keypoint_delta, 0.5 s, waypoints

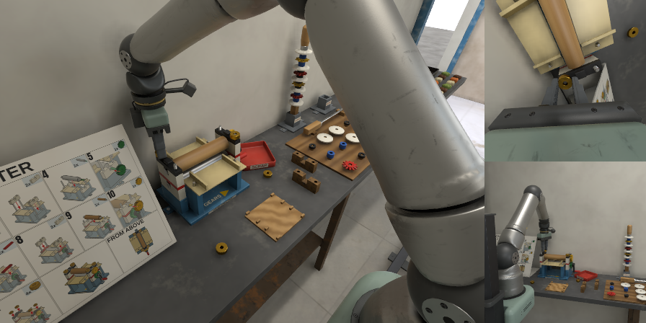R -191 393 539, 0 100 0, 43 0 -90, 25. Base. Camera 569, 1 62 78, 100 -2 0

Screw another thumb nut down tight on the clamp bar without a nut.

R501500501500500511500500488 B500500500
